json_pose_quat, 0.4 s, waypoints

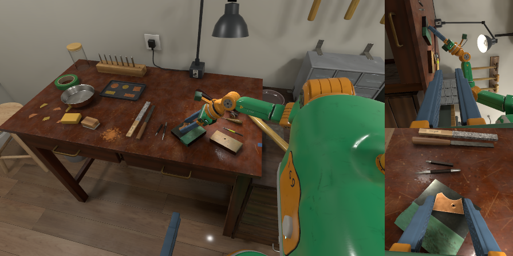R 406 -403 33, 72 -4 -70, -5 -100 0, 48. L 327 -8 116, 1 -100 -1, 0 -1 100, 20. Camera 234 168 644, 17 -67 -73, -97 -23 -2
{"right": {"position": [0.406, -0.403, 0.033], "rotation": [0.011, 0.920, -0.024, 0.390], "gripper": 0.048}, "left": {"position": [0.327, -0.008, 0.116], "rotation": [0.705, 0.710, 0.002, 0.002], "gripper": 0.020}}

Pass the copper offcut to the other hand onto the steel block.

{"right": {"position": [0.406, -0.403, 0.032], "rotation": [0.012, 0.922, -0.023, 0.387], "gripper": 0.062}, "left": {"rotation": [0.703, 0.711, -0.002, 0.004]}}
